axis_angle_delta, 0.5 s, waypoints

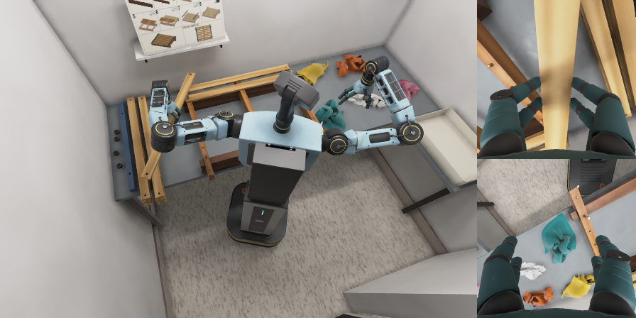R 362 -349 316, 0 0 -100, 0 100 0, 112, tips 19 -66 131, 19 66 131, -19 66 131, -19 -66 131. L 180 553 194, -1 1 -100, 4 100 1, 38, tips 18 27 130, 19 -28 131, -19 -28 131, -19 27 130. Base. Camera -550 83 1245, 47 7 -88, 17 -98 2

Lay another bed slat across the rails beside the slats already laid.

right position: 0.1 0.0 0.0; rotation: 1.00 0.04 -0.02 0.1; index: 0.0 0.0 0.0
left position: 15.3 -15.9 1.3; rotation: -0.02 0.00 -1.00 27.7; gripper: 2.3; thumb: 0.0 -2.0 -0.6; index: 0.0 3.3 -1.3; middle: 0.0 3.3 -1.4; ring: 0.0 -3.1 -1.2
base: 0.0 0.0 0.0
